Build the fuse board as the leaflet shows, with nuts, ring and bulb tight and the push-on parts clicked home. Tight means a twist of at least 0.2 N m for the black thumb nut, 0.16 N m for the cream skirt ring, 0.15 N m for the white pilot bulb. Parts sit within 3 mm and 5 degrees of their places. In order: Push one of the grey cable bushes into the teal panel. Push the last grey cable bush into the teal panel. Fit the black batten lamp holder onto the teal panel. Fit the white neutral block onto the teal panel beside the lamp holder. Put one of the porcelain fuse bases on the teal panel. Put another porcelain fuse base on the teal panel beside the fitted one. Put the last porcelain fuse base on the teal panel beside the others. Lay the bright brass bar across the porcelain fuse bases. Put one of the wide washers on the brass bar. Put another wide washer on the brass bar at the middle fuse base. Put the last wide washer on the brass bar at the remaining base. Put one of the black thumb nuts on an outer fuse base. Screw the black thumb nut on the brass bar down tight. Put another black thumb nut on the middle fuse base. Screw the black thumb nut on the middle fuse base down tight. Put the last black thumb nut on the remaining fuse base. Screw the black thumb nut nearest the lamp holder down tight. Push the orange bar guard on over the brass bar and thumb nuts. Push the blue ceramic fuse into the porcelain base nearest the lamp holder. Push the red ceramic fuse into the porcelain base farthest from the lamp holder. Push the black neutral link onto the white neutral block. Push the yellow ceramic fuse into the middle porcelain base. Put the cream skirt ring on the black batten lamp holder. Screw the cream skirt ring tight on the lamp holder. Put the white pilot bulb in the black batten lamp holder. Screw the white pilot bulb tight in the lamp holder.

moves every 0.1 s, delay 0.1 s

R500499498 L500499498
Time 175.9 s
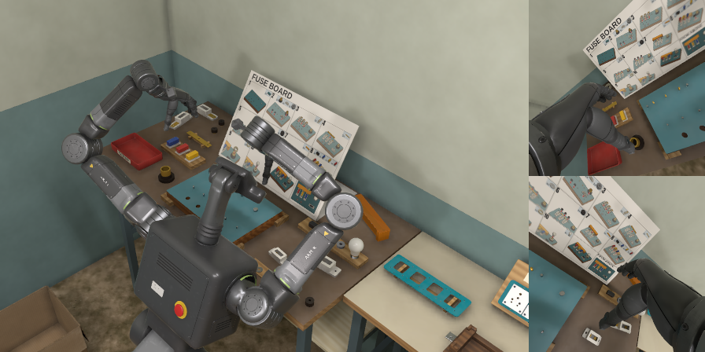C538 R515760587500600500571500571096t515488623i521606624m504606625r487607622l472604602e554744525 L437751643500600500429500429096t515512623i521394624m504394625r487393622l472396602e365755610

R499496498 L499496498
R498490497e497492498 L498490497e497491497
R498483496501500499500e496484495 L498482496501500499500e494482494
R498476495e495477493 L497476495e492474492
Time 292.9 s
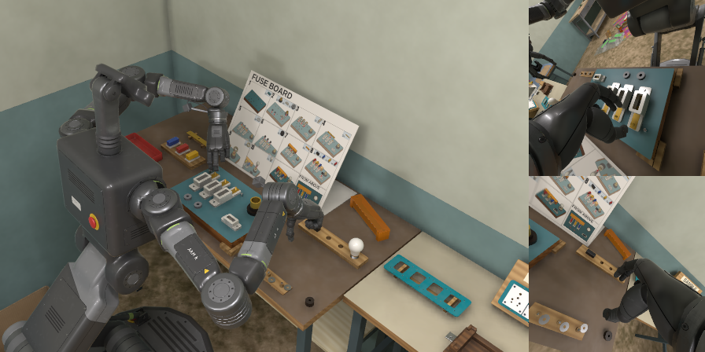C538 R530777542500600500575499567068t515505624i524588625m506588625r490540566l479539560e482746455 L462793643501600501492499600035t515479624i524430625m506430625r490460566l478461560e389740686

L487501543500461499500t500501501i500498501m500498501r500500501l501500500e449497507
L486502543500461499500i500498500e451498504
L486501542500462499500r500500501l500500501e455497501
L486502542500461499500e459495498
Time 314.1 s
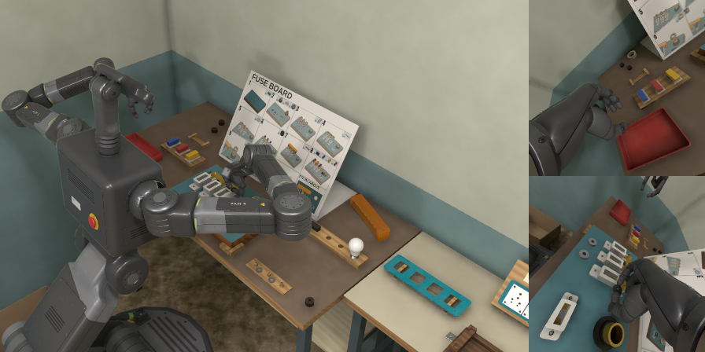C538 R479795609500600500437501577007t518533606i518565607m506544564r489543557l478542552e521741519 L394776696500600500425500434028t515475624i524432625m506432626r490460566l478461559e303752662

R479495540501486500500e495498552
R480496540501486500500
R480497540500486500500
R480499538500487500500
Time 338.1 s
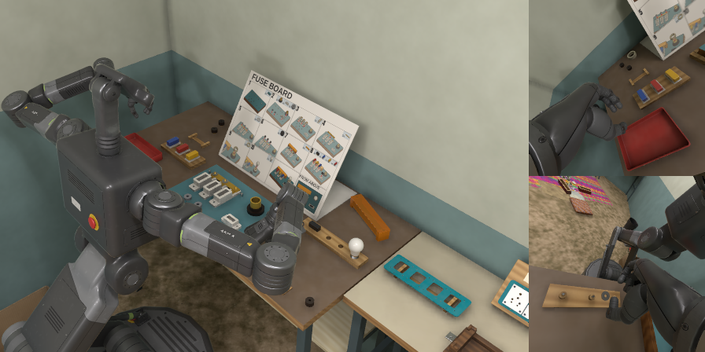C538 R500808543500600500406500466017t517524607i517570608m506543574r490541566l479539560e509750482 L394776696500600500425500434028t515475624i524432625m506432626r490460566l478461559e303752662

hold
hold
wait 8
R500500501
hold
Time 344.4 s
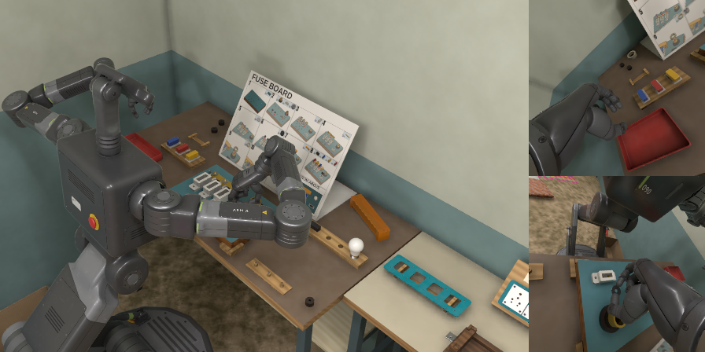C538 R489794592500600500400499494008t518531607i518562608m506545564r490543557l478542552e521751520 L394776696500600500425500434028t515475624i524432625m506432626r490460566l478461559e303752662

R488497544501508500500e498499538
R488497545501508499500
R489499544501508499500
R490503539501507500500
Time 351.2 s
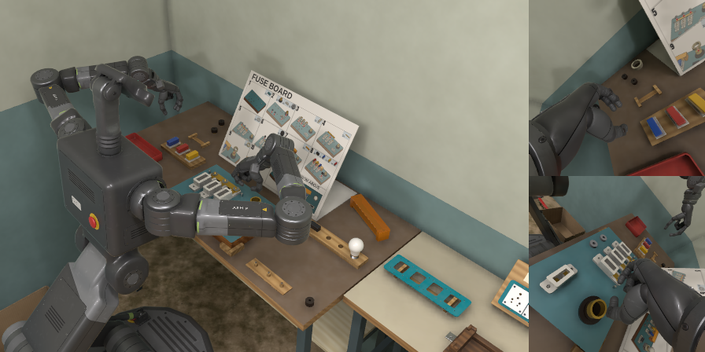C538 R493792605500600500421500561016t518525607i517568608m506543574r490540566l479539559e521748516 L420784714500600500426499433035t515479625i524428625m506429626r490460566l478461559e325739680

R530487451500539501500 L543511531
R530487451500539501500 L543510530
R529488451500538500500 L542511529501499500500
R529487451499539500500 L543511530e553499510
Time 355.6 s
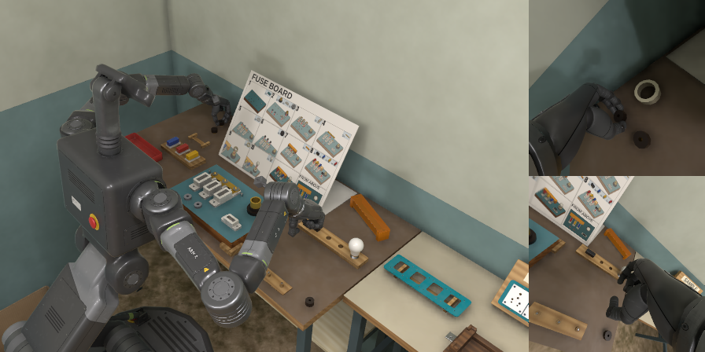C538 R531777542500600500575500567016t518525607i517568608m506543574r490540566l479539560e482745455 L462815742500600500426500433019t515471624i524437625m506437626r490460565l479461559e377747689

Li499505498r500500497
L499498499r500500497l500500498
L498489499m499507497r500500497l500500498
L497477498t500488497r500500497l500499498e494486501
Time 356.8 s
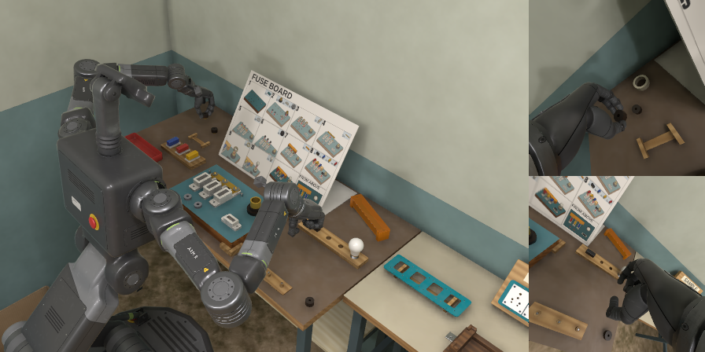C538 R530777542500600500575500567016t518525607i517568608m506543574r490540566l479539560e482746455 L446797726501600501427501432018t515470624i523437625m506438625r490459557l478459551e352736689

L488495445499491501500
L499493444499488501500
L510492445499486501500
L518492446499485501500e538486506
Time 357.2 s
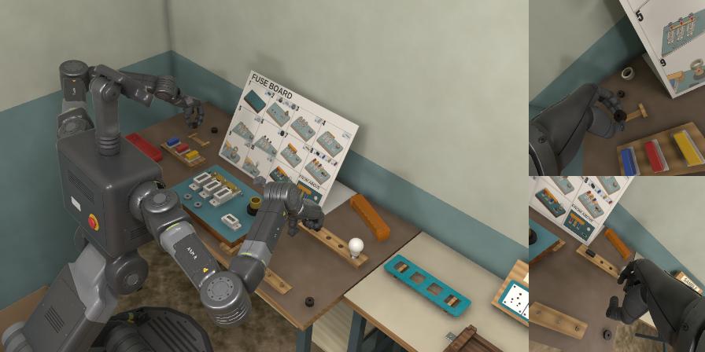C538 R530776542500600500575500567016t518525607i517568608m506543574r490540566l479539560e482746455 L439795704501600500436501423018t515470625i523437625m506438625r490458556l478458551e344736687

L522492446499484501500
L522491447500483500500
L521492447500484500500
L521491447499484501500e564484494
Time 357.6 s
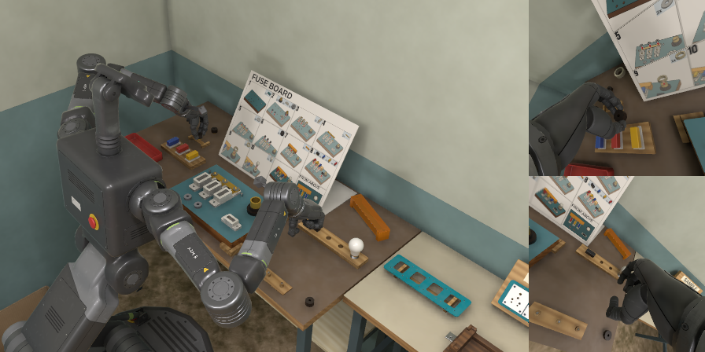C538 R530777542500600500575500567016t518525607i517568608m506543574r490540566l479539560e482745455 L446792685501600500452500412018t515470625i523437625m506438625r490458556l478458551e362731689

L521491448499484501500e566483488
L521491448500484500500
L520495449500484500500e563488478
L519500452499485500500e558479469
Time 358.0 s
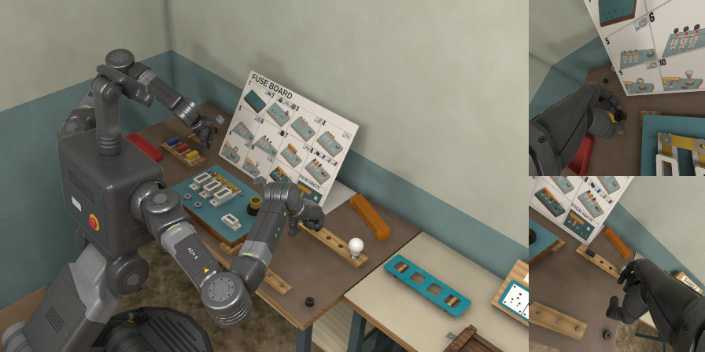C538 R531777542500600500575500567016t518525607i517568608m506543574r490540566l479539560e482746455 L455788660501600500476501403018t515470625i523437625m506438625r490458556l478458551e388725684

L514508464499489500500e545480471
L508516478500493500500e531494480
L503520491e518505492
L500519498499499500500
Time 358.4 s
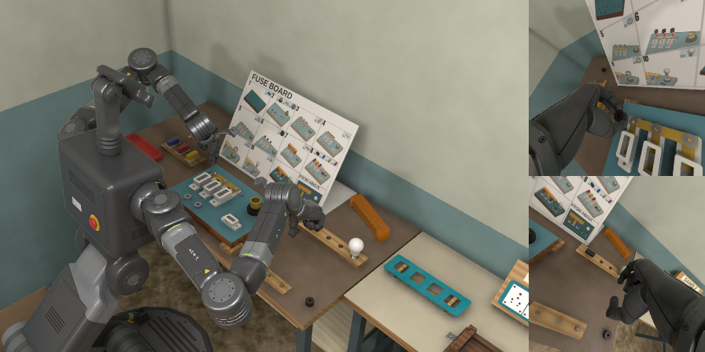C538 R531777542500600500575500567016t518525607i517568608m506543574r490540566l479539560e482746455 L461790645501600500491501400018t515470625i523437625m506438625r490458556l478458551e407719673

L499512500
hold
hold
hold
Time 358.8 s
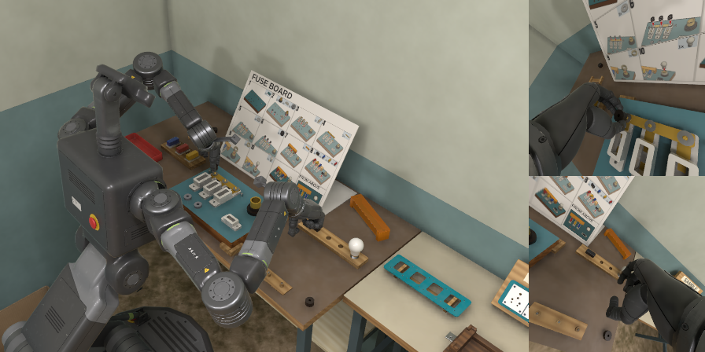C538 R531777542500600500575500567016t518525607i517568608m506543574r490540566l479539560e482745455 L462797644500600500493500400018t515470625i523437625m506438625r490458556l478458551e410722673

L499499501
hold
hold
hold
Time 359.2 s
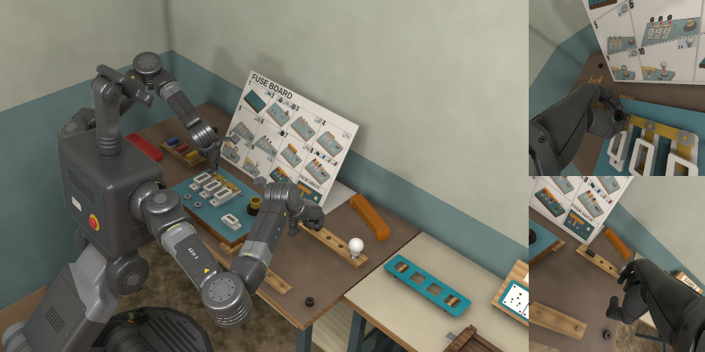C538 R531777542500600500575500567016t518525607i517568608m506543574r490540566l479539560e482745455 L462797644500600500493500400018t515470625i523437625m506438625r490458556l478458551e410722673

hold
L499500500
L500502501
L500504501
L499504501
L499504501
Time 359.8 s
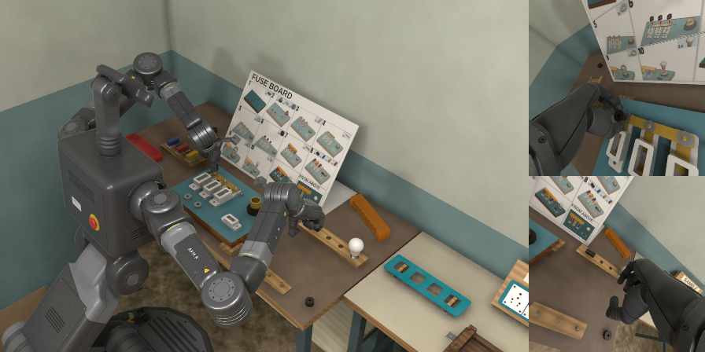C538 R531777542500600500575500567016t518525607i517568608m506543574r490540566l479539560e482745455 L462798644500600500493500400018t515470625i523437625m506438625r490458556l478458551e410723673

L499504501
L499504501t499486496m500508496r500499499
L499504500
L500503500
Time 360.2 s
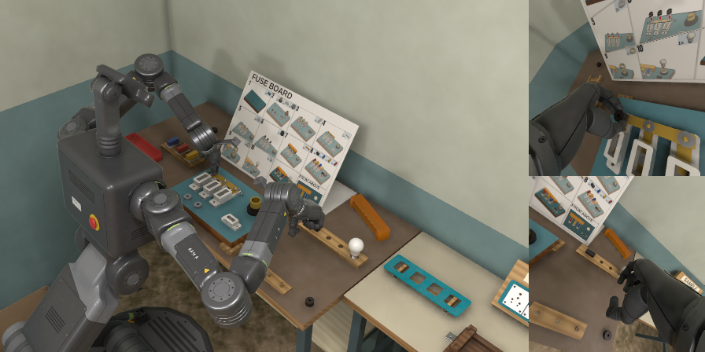C538 R531777542500600500575500567016t518525607i517568608m506543574r490540566l479539560e482745455 L462799644500600500493500400018t515470625i523437625m506438625r490458556l478458551e410724673

L499501501
hold
hold
L499500501500516500500
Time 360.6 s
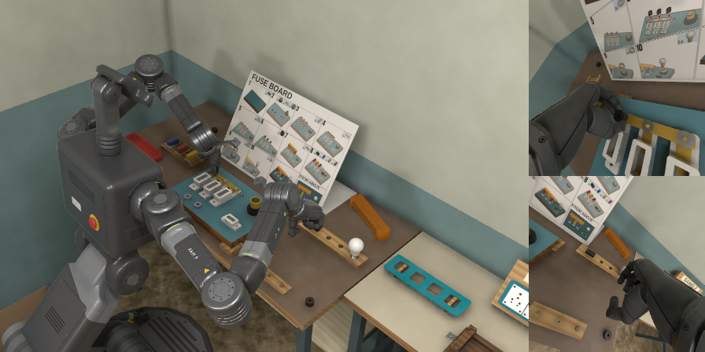C538 R531777542500600500575500567016t518525607i517568608m506543574r490540566l479539560e482745455 L462800644501600500493500400017t515471625i523438625m506439625r490457556l478458551e410724673

L500500501500534501500e480493510
L500500502500548500500
L500500502500556500500e454494521
L500500501500560500500
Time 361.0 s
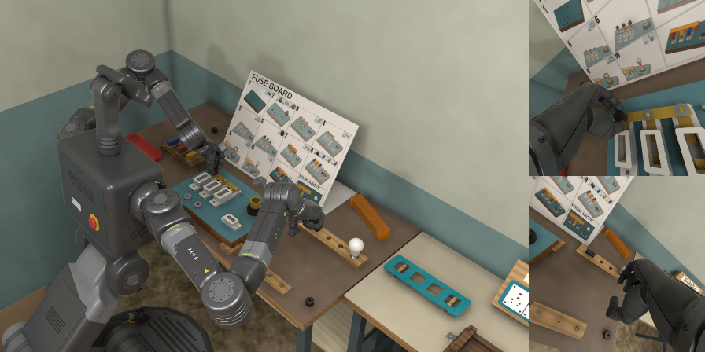C538 R530777542500600500575500567016t518525607i517568608m506543574r490540566l479539560e482746455 L462800644500600500446500416017t515471625i523438625m506439624r490457556l478458551e403723677

L500500501500560500500e447501518
L500500501499555499500
L500500501499550499500e467494505
L500500501499544499500e482485498
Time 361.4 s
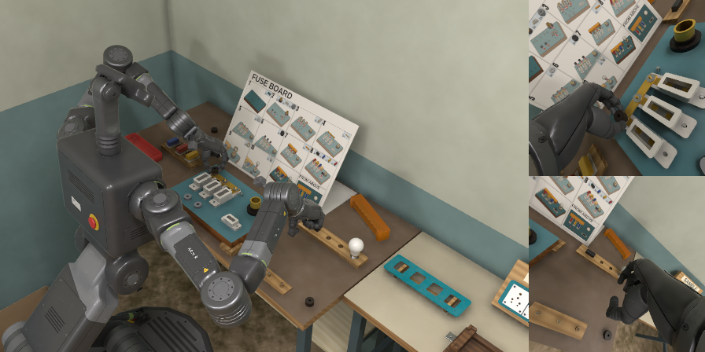C538 R530777542500600500575500567016t518525607i517568608m506543574r490540566l479539560e482745455 L462800644499600500404499472017t515471625i523438625m506440624r490457556l478458551e382722685

L500500501500536499500
L500500501500529499500
R499499501 L501500501499525499500e498501501
L501499502499525500500e496519507
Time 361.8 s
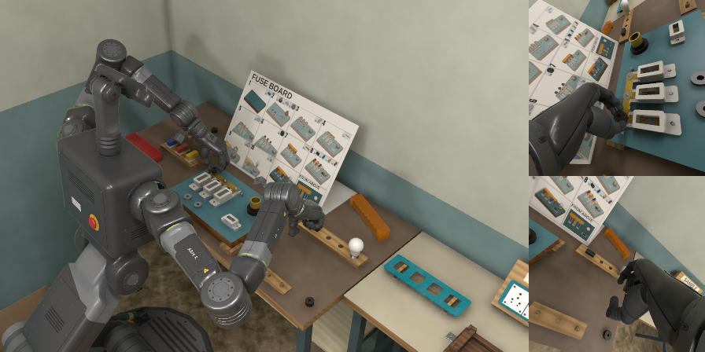C538 R531777542500600500575500567016t518525607i517568608m506543574r490540566l479539560e482746455 L462800644499600501404499529017t515471625i523438625m506440624r490457556l478458551e378716684

L501499502499528500500t501485496m500506498
L501500501499531500500
L500499501499533499500
L500500500500535499500
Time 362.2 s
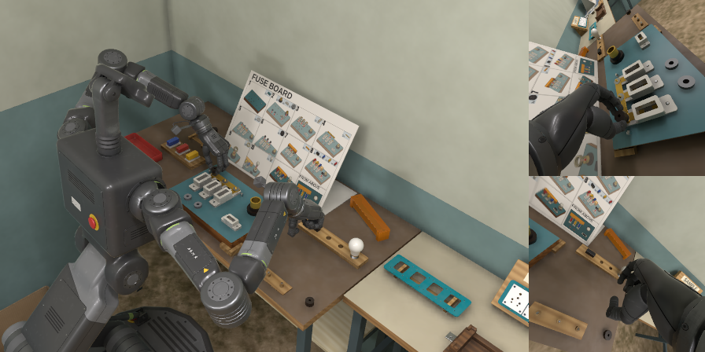C538 R530777542500600500575500567016t518525607i517568608m506543574r490540566l479539560e482745455 L462800644499600500423499564017t516471625i523438625m506440624r490457556l478458551e377727687

L500500500500544500500e525524499
L500500500500553501500
L500500500499558501500e547516489
L500500500499559500500t498485496m500505498
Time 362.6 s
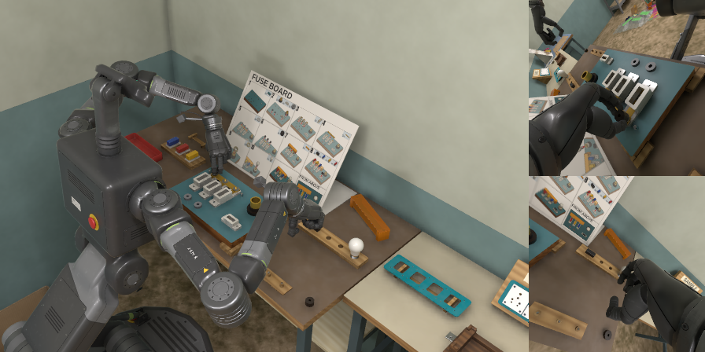C538 R530777542500600500575500567016t518525607i517568608m506543574r490540566l479539560e482745455 L462800644500600501478499598017t516471625i523437625m506440625r490457556l478458551e385737687

L500500499500560500500e551507480
L499500499500559500500
L499500499500554501500e542500477
L499500500500545501500t498489497i500506498m500504498
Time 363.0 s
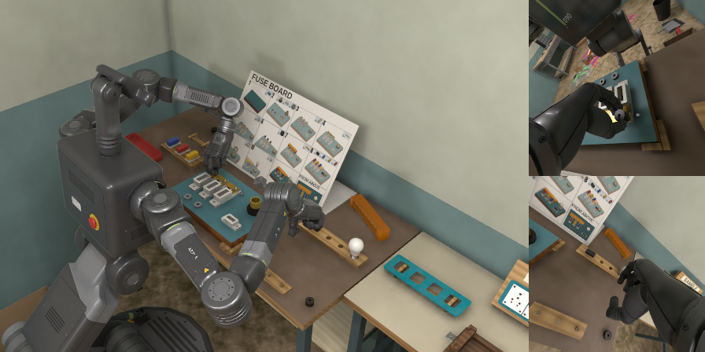C538 R531777542500600500575500567016t518525607i517568608m506543574r490540566l479539560e482745455 L462800644501600500557500582017t516470625i523437625m506440625r490457556l478458551e404741680

L500500500501526501500t499496499i500502499m500501499
L499499500501507501500t500501500i500499500m500499500
L499497501500485500500t500502500i499499500e493498505
L499496502500467500500t500502500i499498500m500499500
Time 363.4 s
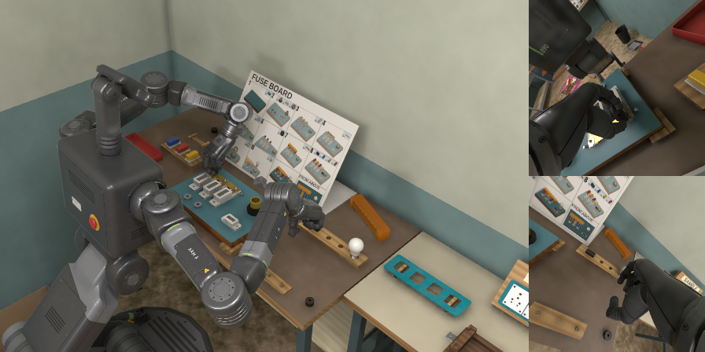C538 R531777542500600500575500567016t518525607i517568608m506543574r490540566l479539560e482745455 L462800644500600500578500562020t516472625i524435625m506438625r490457556l478458551e412740675

L499496503500452500500t500502500i500498500m500498500e467498519
L498497502500444500500t500505500i500495500m500494500r500501501l500501501e457497522
L498498501500440500500t500504500m500493500r500501502
L498499500500440500500t499502500r500500505l501502505e450493518
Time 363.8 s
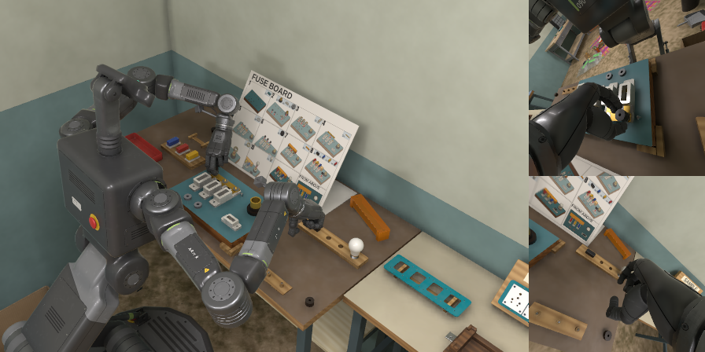C538 R531777542500600500575500567016t518525607i517568608m506543574r490540566l479539560e482745455 L462800644500600501521499598029t516475625i523431625m506433625r490458556l478459551e400739682

L499498500500441499500m500498500r500501504l501501504
L499498500500443499500r500501507e457480508
L498498499499451499500i500501500m500501500l501501503
L498498499499461499500r500501504e479473499
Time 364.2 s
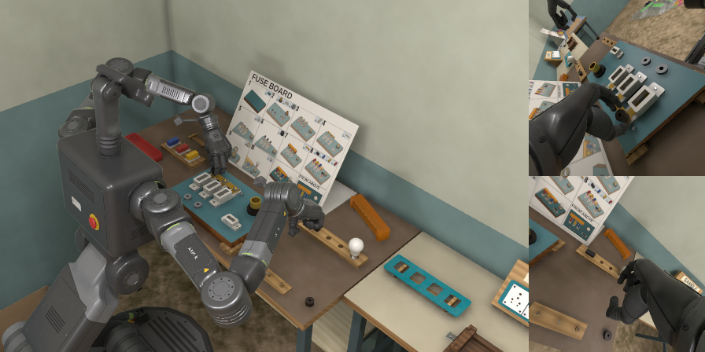C538 R530777542500600500575500567016t518525607i517568608m506543574r490540566l479539560e482745455 L462800645499600501443499582032t515476625i523430626m506429625r490459563l479460556e381735688

L499499499499466499500r500500502l500501502e490466494
L500499500500469499500r500500501l500500502
L499499500500471500500e505457486
L498500500500474500500e506469488
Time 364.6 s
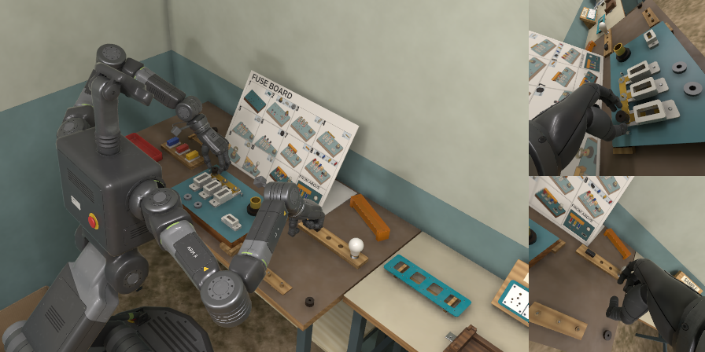C538 R530777542500600500575500567016t518525607i517568608m506543574r490540566l479539560e482744455 L462799644500600500414500551031t515476625i523430625m506430625r490460566l479462559e376721686

L498499500500475500500e500492497
L499498500500475500500e496513506
L499500501500472500500
L500500502500466500500
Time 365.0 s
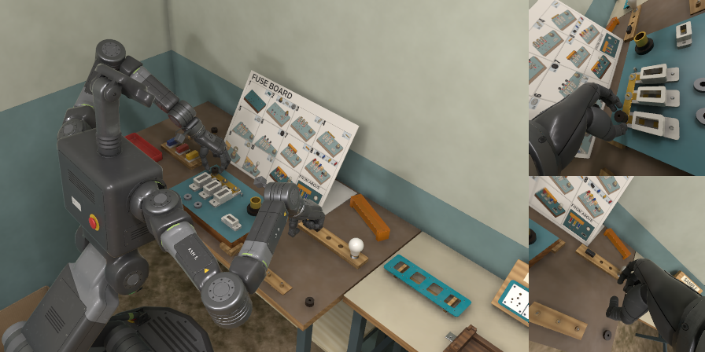C538 R530777542500600500575500567016t518525607i517568608m506543574r490540566l479539560e482745455 L462799644499600500401499512031t515476625i523431625m506430625r490460566l479461559e377717684

L501499500500460500500
L501499499500453500500e534505494
L501499500500447500500e546500487
L500500500501442500500e555498481
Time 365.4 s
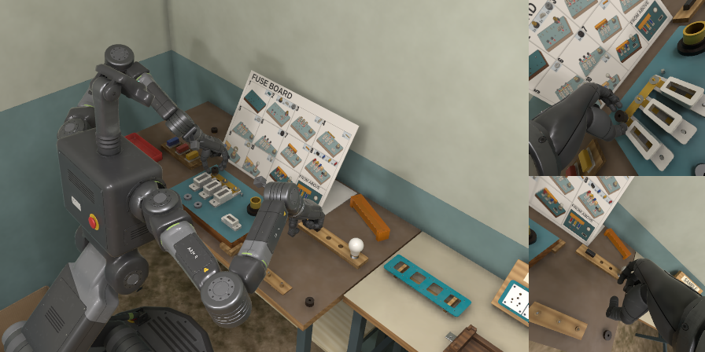C538 R530777542500600500575500567016t518525607i517568608m506543574r490540566l479539560e482745455 L462799644499600500411499455031t515476625i523431625m506430625r490460566l479461559e384721684

L499503500501440500500e559503476
L499503500501443500500
L499502500500449501500e542508478
L499501500500464501500t500494500i500505500m500505500
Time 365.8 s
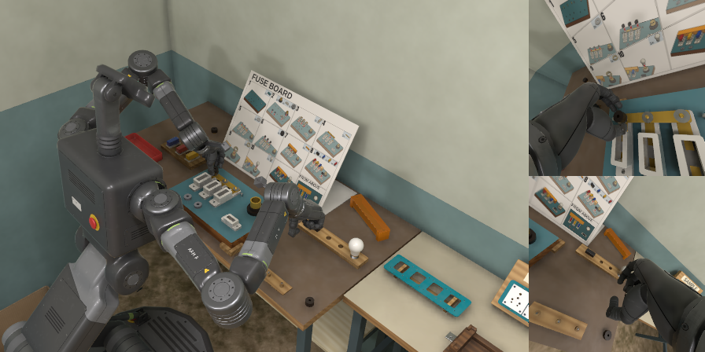C538 R531777542500600500575500567016t518525607i517568608m506543574r490540566l479539560e482745455 L462800644501600500471500404031t515476625i523431625m506430625r490460566l479461559e405722676

L499500500500483501500
L498500500500505501500t500494500i500506500m500505500
L498499501500525500500t500495500i500505500m500505500
L498499501500541500500t500500499m500500499e472490515
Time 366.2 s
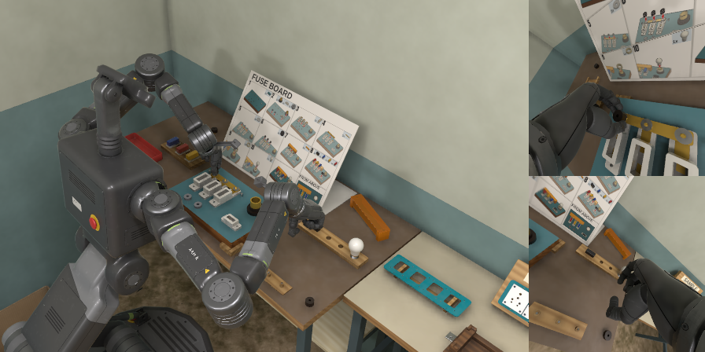C538 R531777542500600500575500567016t518525607i517568608m506543574r490540566l479539560e482746455 L463800644500600500490500401022t515471625i523435626m506434625r490460566l479461559e411724673

L498500501500552500500t500493498i500502499m500502499r500500499
L499500500500558500500t500487496i499504498m500504498r500500497l500499498e449495523
L499499500499560500500t500484495i499505498m500506498l501500497
L499499501500558500500r500500497l501499497e449500516
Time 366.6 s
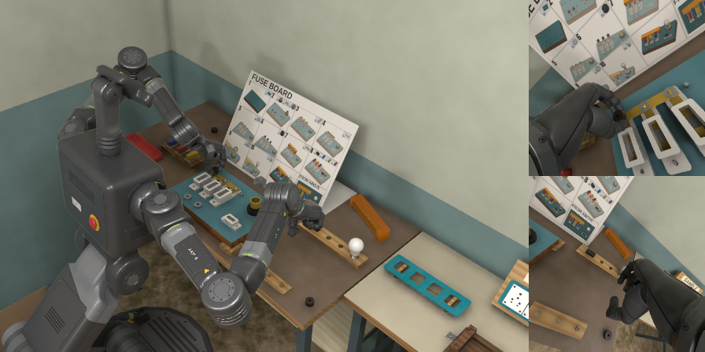C538 R530777542500600500575500567016t518525607i517568608m506543574r490540566l479539560e482746455 L462801644500600500430500429018t516470624i523438625m506436625r490460565l479461559e396721680

L499499502500553499500t499486496m500506498r500500497l501499497
L499499502499548499500i499505498r500500497e473487501
L500499502499539499500t498487496r500500497l500500498
L500498502499530499500i499506498r500500497l500500498e497481493
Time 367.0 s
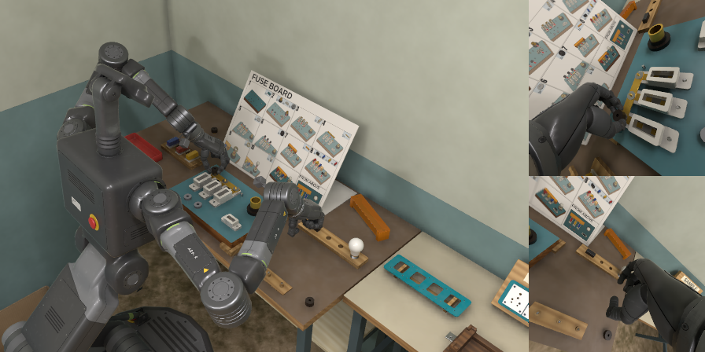C538 R530777542500600500575500567016t518525607i517568608m506543574r490540566l479539560e482746455 L462801644499600501400499504017t517469624i523438625m507436625r490460561l479460555e379719685

L501498502499525500500
L501499502500524500500r500499498l500499498e498507503
L501499502500525499500e491533513
L501498502499529499500
